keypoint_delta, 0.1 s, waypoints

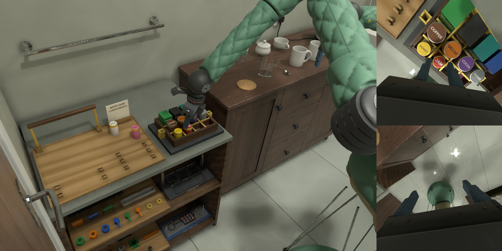R 628 592 1140, 0 100 0, 97 0 26, 110. L 24 769 928, -17 98 8, 43 0 90, 39. Base. Camera 1609, 2 65 76, 100 -3 0

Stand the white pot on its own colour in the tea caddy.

R501500500499500500499499500 L480475500497499501498498501 B500500501
